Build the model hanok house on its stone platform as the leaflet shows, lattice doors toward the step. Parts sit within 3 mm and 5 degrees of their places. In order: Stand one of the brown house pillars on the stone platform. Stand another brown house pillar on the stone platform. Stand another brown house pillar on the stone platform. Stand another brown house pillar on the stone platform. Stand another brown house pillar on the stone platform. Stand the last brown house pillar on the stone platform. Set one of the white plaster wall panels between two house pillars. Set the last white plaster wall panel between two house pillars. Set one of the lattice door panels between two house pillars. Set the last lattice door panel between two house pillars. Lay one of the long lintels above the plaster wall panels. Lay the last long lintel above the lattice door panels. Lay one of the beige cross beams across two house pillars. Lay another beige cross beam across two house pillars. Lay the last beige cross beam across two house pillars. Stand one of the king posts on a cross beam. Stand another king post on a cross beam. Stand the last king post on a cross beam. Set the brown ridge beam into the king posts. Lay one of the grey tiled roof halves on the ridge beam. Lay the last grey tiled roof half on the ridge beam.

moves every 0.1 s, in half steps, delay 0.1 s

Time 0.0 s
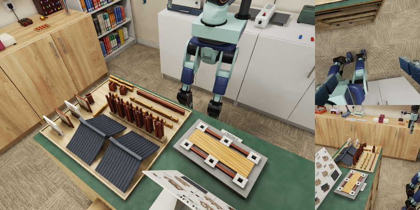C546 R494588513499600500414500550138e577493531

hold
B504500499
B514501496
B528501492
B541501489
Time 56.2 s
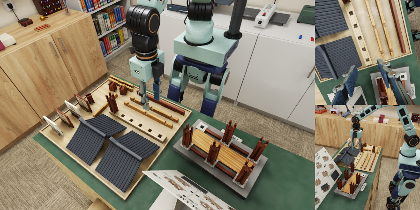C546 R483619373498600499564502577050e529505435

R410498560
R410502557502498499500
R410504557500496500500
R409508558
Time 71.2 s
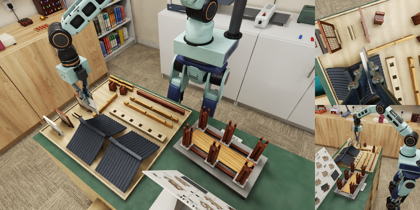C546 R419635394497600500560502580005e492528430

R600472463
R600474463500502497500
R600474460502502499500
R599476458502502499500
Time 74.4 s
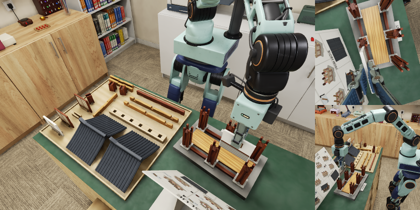C546 R548617324499600500567501574005e553525409

R500510500
R500512500
R500512500
R501510502
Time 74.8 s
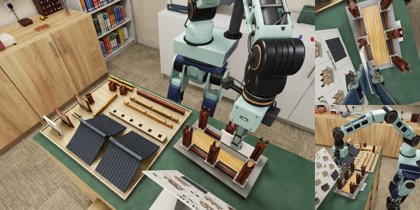C546 R548620324499600500567501574005e554525408

R501510502
R500510500
R500510500
R500510500
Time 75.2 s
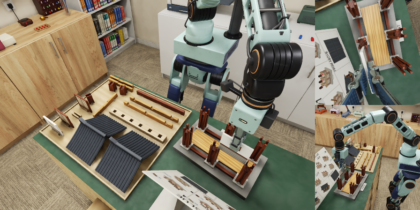C546 R548622324499600500567501574005e554526408

R500512500
R500512500
R500510500
R500510500
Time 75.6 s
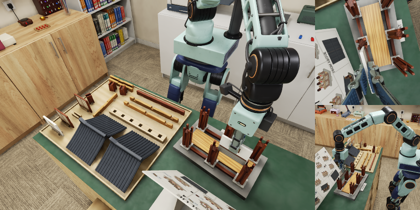C546 R548624324499600500567501574005e554527407

R500510500
R500512500
R500510500
R500506500
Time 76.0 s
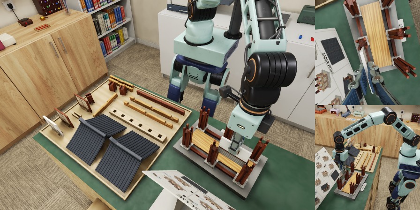C546 R548627324499600500567501574005e554527406

hold
hold
R500502500
R500514500
R500530500
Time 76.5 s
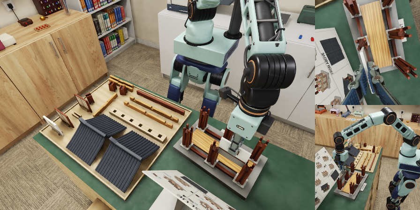C546 R548628324499600500567501574005e554528406

R500540500
R501544502
R501544502
R500542500
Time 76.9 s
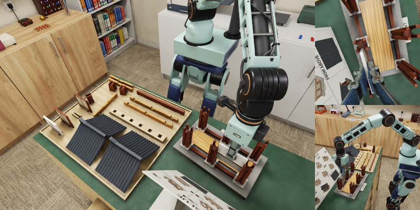C546 R548636324499600500567501574005e554530404

R500540500
R501534502
R501524502
R501516502
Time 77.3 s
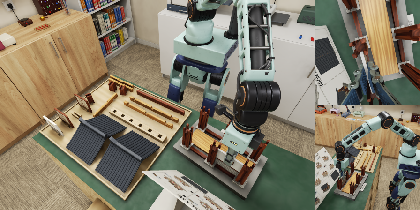C546 R548644324499600499567501574005e554534402

hold
hold
hold
R501500502500500500518
hold
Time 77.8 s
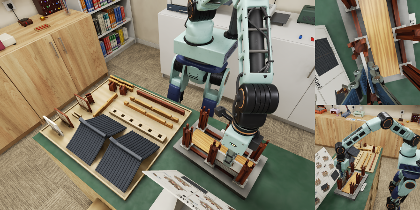C546 R548646324499600499567501574005e554535401

hold
hold
hold
hold
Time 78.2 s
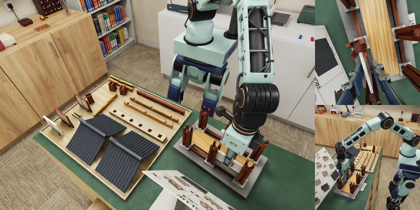C546 R548646324499600499567501574024e555534401

hold
hold
R499472498
R499444498
R497432500
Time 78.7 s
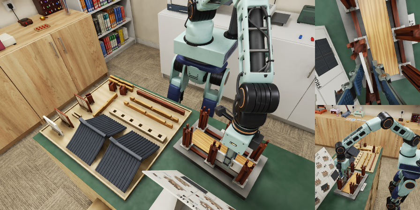C546 R548644324499600500567501574024e554534402

R490436503500500500506
R469448508
R444462515501498502500
R417474520501496502500
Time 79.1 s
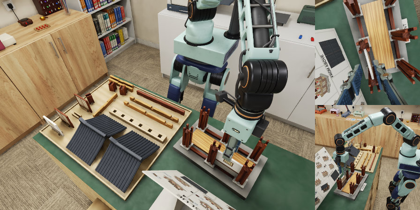C546 R545630325499600499567502574030e553527406

R402478523498496501500
R395484526
R395488526498498501500
R394494525
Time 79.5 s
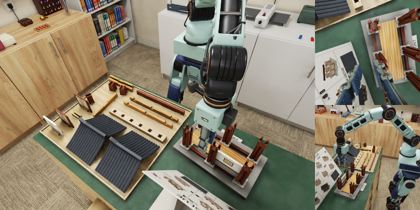C546 R525625329498600498566503575030e544523410

R392496526500498503500
R393498528498496501500
R395498526498496501500
R392500526
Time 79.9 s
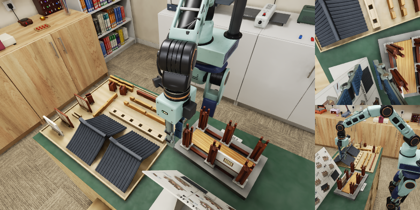C546 R501624335497600497564504577030e534521412

R394504525500498503500
R392506526498498501500
R395506526498498501500
R393506528497498502500
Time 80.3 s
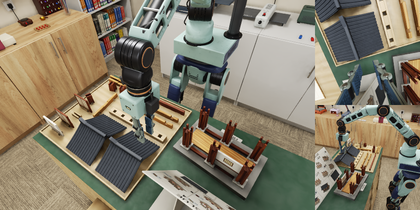C546 R478624341497600497563505578030e523524413

R395510526
R392512526498498501500
R392514526498496501500
R395518526497496502500
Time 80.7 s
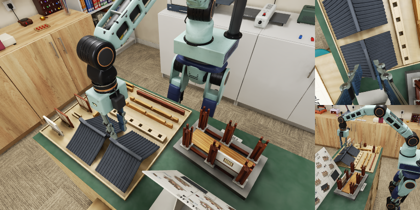C546 R454626346496600496561506579030e511529413

R396520525
R401526524498498504500
R407532522
R430536517497498502500
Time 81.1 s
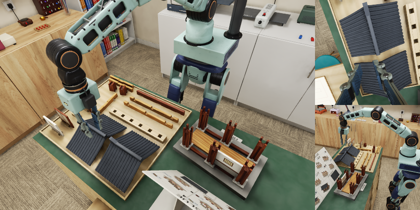C546 R432631352495600495559507580030e497540414

R456536511
R481520504
R496506501
hold
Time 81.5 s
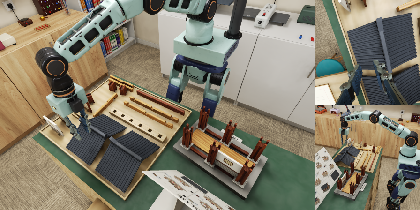C546 R421638355495600493558508581030e489548415

hold
hold
B500497500
B500492500
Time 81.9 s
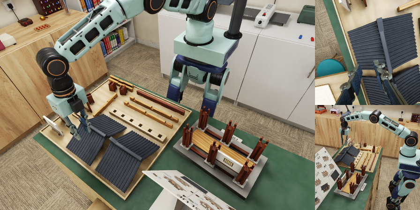C546 R421637355494600493558509581030e490548415

B500487500
B500482500
B500476501
B500472501
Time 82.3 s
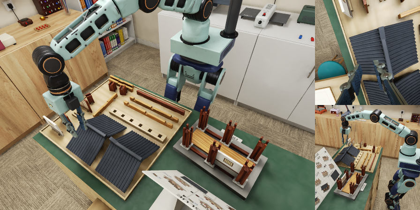C546 R416637358494600493558509581030e486548418

B500469500
B500467500
B500465500
B500464501
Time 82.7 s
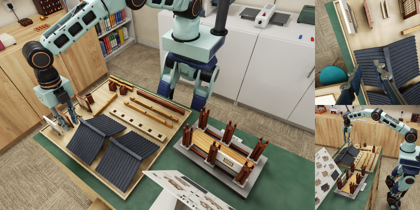C546 R405637366494600493558509581030e475548426

B500464501
B500465500
B500467500
B500469501
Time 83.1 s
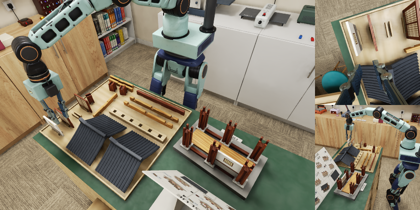C546 R392637375494600493558509581030e462548435

B500472501
B500476500
B500482500
B500487500
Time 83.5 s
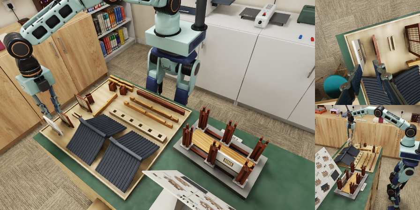C546 R383637382494600493558509581030e453548442

B500491500
hold
hold
hold
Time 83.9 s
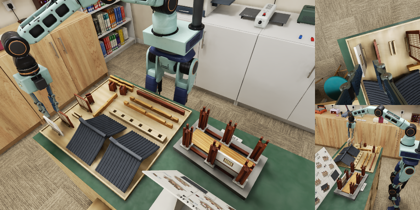C546 R380637384494600493558509581030e449548445

hold
hold
R489498496
R481500492
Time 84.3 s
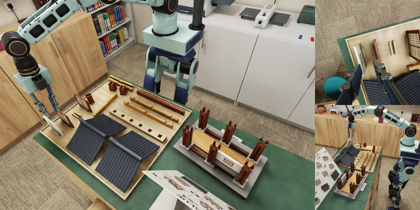C546 R381637384494600493558509581030e449548444

R480512493
R484522495
R492516496
hold
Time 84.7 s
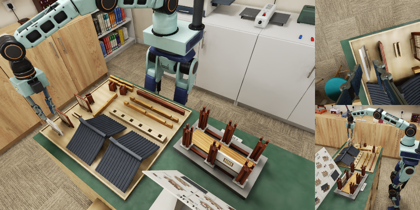C546 R377640382494600493558509581030e446555444

hold
R500500500
R499504498
R499516496
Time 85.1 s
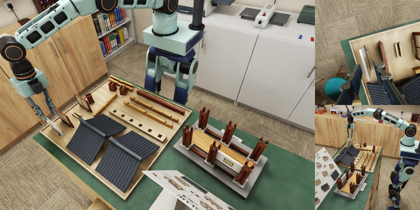C546 R377640382494600493558509581030e446555444

R500530493
R500542493
R499546496
R499540498
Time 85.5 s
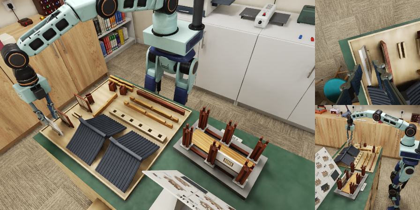C546 R376647381494600493558509581030e445559443

R497528500
R499516498
hold
hold
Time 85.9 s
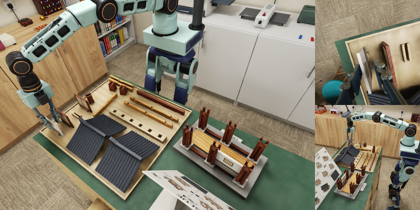C546 R376653380494600493558509581030e444563442

R500498500500500500470
hold
hold
hold
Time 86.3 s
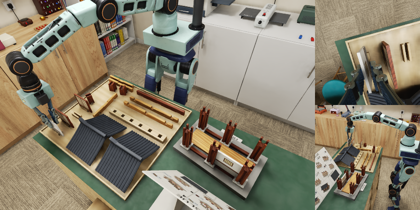C546 R376652380494600493558509581010e444563442

hold
hold
hold
hold
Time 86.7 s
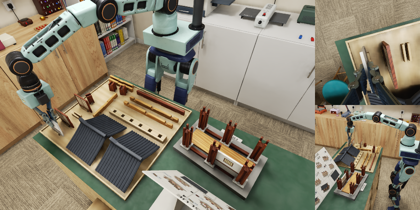C546 R376652380494600493558509581005e444564442

R503472500
R509446498
R533426491500500500500
R561434485502502499500
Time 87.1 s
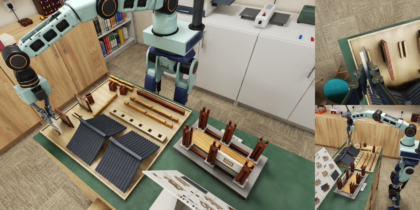C546 R378645380494600493558509581005e445560443

R583440478
R595446477503502498500
R599454476503504498500
R600460473
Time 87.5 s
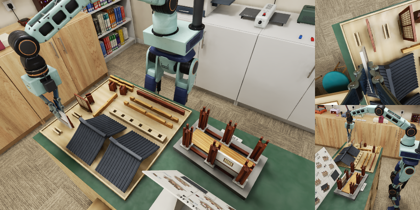C546 R396632376494600494559508580005e457543441

R604464473503502498500
R607466473
R604470473502502499500
R604472473502502499500
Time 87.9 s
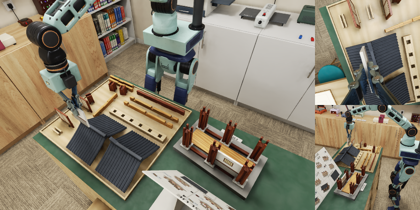C546 R419625370495600495561507579005e471531441

R605474474503502498500
R607476473
R604478473502502499500
R605480474500502497500
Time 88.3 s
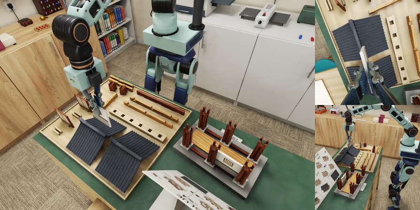C546 R442619364495600496562506578005e484525441

R607482473500502497500
R609482472502502499500
R607482470502502499500
R607484473502502499500
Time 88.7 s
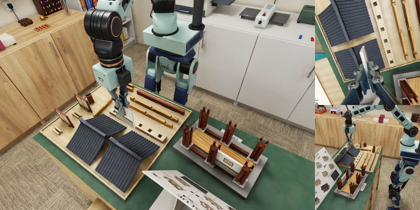C546 R465615358496600496564505577005e495522440

R607488473502502499500
R609490472500502497500
R606492471500502497500
R606492471502504499500
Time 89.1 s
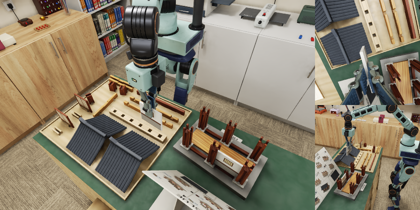C546 R489612352497600497565504576005e505523439

R609496472502504499500
R609500472
R604504472500502497500
R595510474500502497500
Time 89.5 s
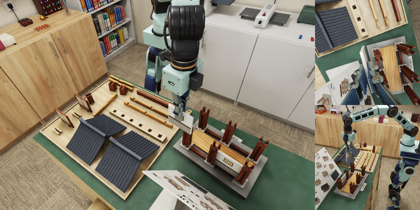C546 R512612346497600498566503575005e514529435

R575522480500502497500
R550526487
R525518494
hold
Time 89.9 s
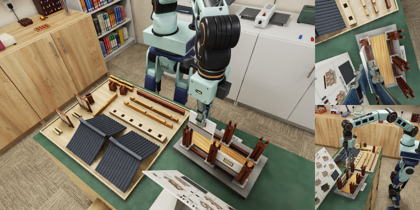C546 R527616343499600499567502574005e521537431

hold
hold
R500500500
R502504499
R503508498
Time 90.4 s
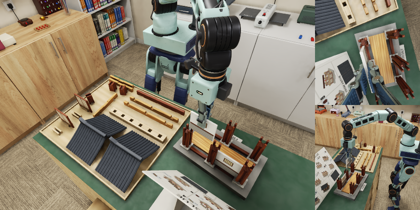C546 R527616343499600499567502574005e521537430

R503510498
R502510499
R500510500
R500512500
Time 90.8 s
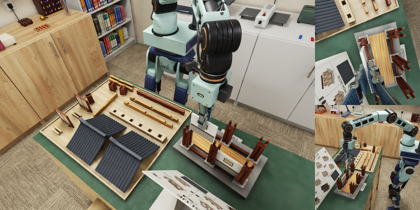C546 R528618342499600499567502574005e521538430

R500512500
R500510500
R500510500
R500510500
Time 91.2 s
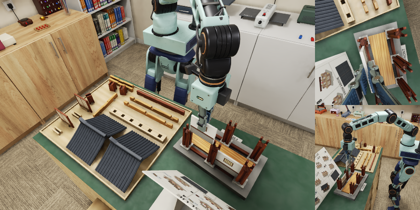C546 R528621342499600499567502574005e521539430

R500510500
R500510500
R500510500
R500510500
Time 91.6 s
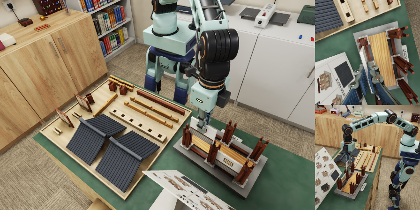C546 R528623342499600499567502574005e521539429

R500510500
R500512500
R500512500
R500510500
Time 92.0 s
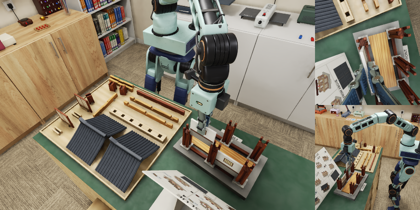C546 R528625342499600499567502574005e522540429

R500506500
hold
hold
hold
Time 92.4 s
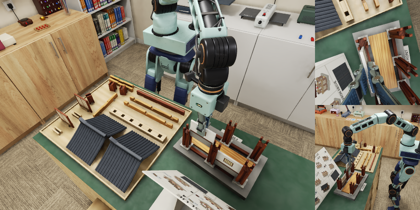C546 R528627342499600499567502574005e522540429

R500508500
R500522500
R500536500
R501542502
R500544500
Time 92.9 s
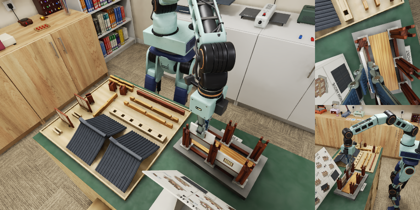C546 R528631342499600499567502574005e522542428

R500544500
R498542501
R500536503
R501528502
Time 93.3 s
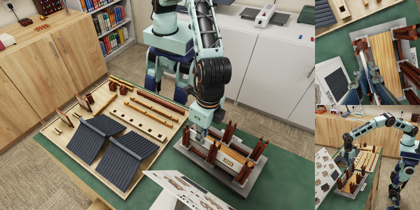C546 R528641342499600499567502574005e522545427

R500520500
R500512500
hold
hold
